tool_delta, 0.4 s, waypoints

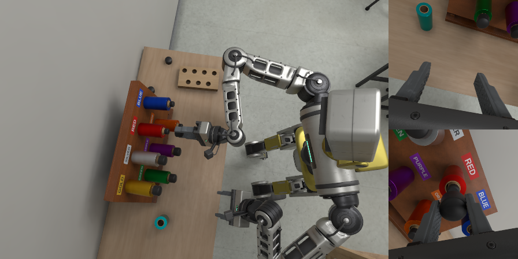R -56 936 213, -94 31 15, -26 -93 25, 35. L 88 943 -42, -58 81 9, 11 -3 99, 64. Base. Camera 1228, 0 97 23, 100 0 0

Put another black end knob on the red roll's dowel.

R501500540500500500489 L500500500 B500500500
